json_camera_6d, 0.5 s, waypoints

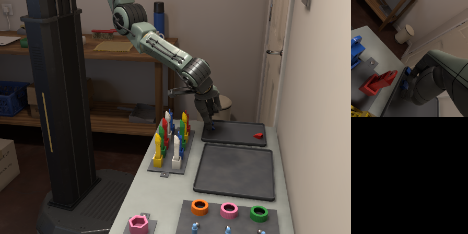R 121 20 1339, 25 89 37, 16 -42 89, 13, tips 19 34 149, 20 79 150, 8 52 90, -13 48 80. Base. Camera 617, 1 -91 -42
{"arm": {"position": [0.121, 0.020, 1.339], "rotation": [-0.956, 0.164, 0.245, 0.157, -0.419, 0.894], "gripper": 0.013, "thumb": [0.019, 0.034, 0.149], "index": [0.020, 0.079, 0.150], "middle": [0.008, 0.052, 0.090], "ring": [-0.013, 0.048, 0.080]}, "base": [0.000, 0.000, 0.000]}

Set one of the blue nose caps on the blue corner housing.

{"arm": {"position": [0.119, 0.021, 1.344], "rotation": [-0.962, 0.187, 0.197, 0.102, -0.423, 0.900], "gripper": 0.013, "thumb": [0.019, 0.034, 0.149], "index": [0.021, 0.079, 0.150], "middle": [0.008, 0.052, 0.089], "ring": [-0.013, 0.048, 0.080]}, "base": [0.000, 0.000, 0.000]}
